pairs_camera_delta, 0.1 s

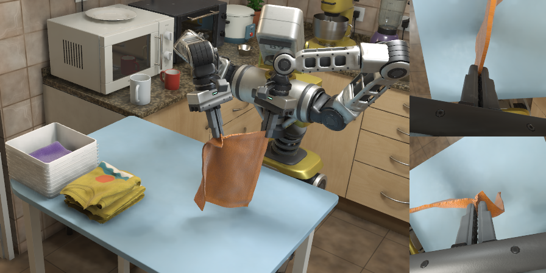R 34 -11 1371, 21 94 26, -76 33 -57, 4. L 178 -11 1489, -18 91 37, -64 -40 66, 3. Base. Camera 906, 6 -89 -46

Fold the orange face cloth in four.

R: position x=+11 y=+19 z=-3 rotation rx=-3.3 ry=-5.1 rz=-3.8 grip=-1 | L: position x=+2 y=-5 z=+4 rotation rx=+4.3 ry=-3.7 rz=-6.5 grip=-3 | base forward=+0 left=+0 turn_left=+0.0
